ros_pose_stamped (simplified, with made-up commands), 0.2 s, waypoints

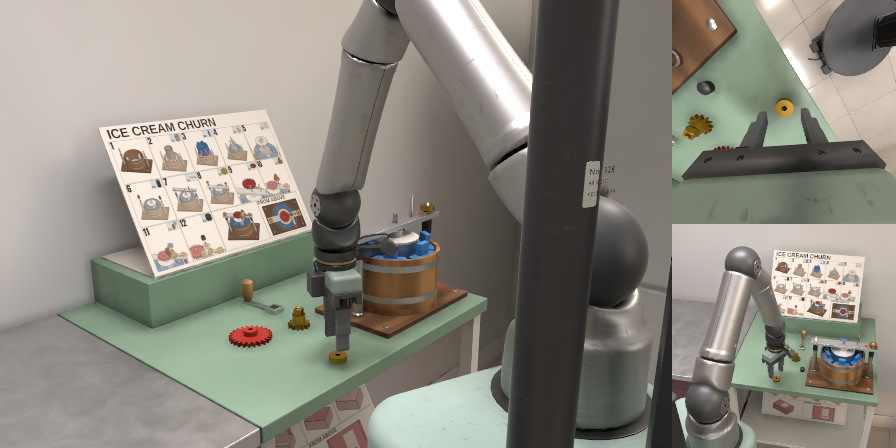R 467 63 48, 0 0 -100, -99 15 0, 48. Base. Camera -409 505 512, 86 -43 -27, -45 -89 -1
pose: {position: {x: 0.4667, y: 0.0631, z: 0.0479}, orientation: {x: 0.652, y: -0.758, z: -0.001, w: 0.001}}
gripper: {position: 0.0476}
base: {forward: 0.0000, left: 0.0000, turn_left: 0.000}

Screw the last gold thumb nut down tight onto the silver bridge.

pose: {position: {x: 0.4654, y: 0.0626, z: 0.0289}, orientation: {x: 0.652, y: -0.758, z: -0.001, w: 0.001}}
